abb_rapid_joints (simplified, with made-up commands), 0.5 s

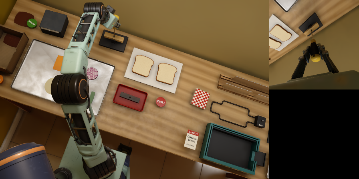R joints -43 38 -35 80 5 46 37, 675 148 227, 42 -17 -89, 37 93 0, 32. Torso joints 391. Base. Camera 68 -12 1327, 27 -3 -96, 29 -95 11
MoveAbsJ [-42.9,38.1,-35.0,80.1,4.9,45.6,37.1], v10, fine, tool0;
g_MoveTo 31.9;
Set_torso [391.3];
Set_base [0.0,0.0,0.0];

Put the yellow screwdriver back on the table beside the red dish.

MoveAbsJ [-46.6,33.1,-37.0,84.0,-0.7,49.4,34.3], v100, fine, tool0;
g_MoveTo 0.0;
Set_base [0.0,0.2,0.0];
